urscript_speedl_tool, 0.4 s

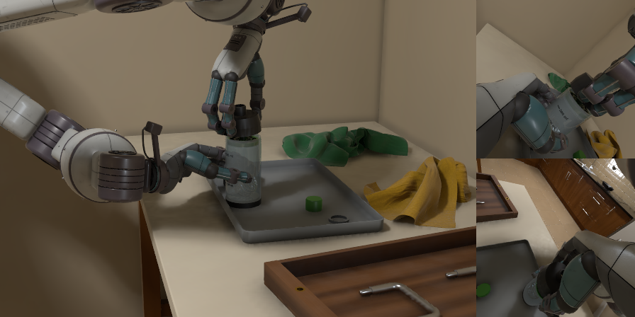R 4 324 1343, 7 100 7, -61 10 -78, 69, tips 21 11 153, 30 100 155, 5 101 154. L 1 428 1351, 97 24 9, 9 0 -100, 63, tips 22 -16 153, 30 -99 155, 6 -100 155. Camera 498, 0 29 96, 100 0 0

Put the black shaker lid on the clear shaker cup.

speedl(in_tool([0.001, 0.000, 0.010, 0.00, 0.00, 0.00]), a=5) # right
rq_move(138) # right
set_thumb([0.000, 0.000, 0.000]) # right
set_index([0.000, 0.000, 0.000]) # right
set_middle([0.000, 0.000, 0.000]) # right
speedl(in_tool([0.000, 0.000, 0.000, 0.00, 0.00, 0.00]), a=5) # left
rq_move(152) # left
set_thumb([0.000, 0.000, 0.000]) # left
set_index([0.000, 0.000, 0.000]) # left
set_middle([0.000, 0.000, 0.000]) # left
